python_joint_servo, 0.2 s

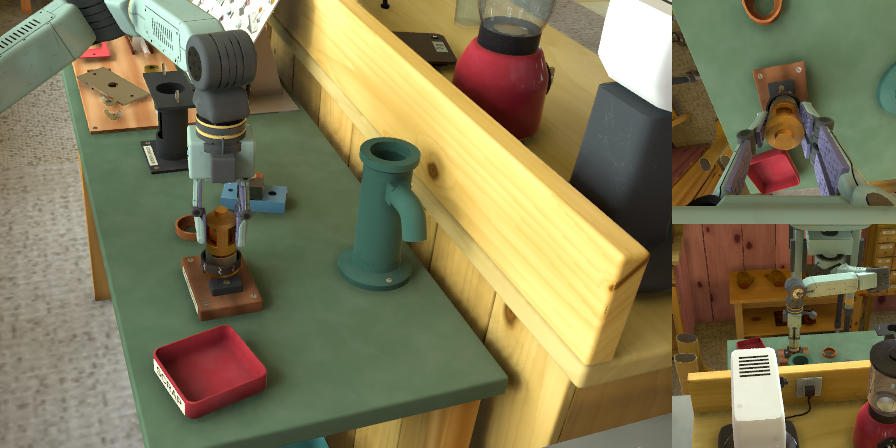R joints -35 114 79 106 64 93 -160, 638 -179 106, 0 0 -100, 100 -8 0, 39. Torso joints 545. Camera 495 -1085 718, 27 79 -54, 96 -27 8
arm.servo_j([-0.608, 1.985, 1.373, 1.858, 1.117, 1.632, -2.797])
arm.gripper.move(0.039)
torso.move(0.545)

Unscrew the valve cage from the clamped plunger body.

arm.servo_j([-0.608, 1.984, 1.371, 1.859, 1.118, 1.633, -2.786])
arm.gripper.move(0.051)
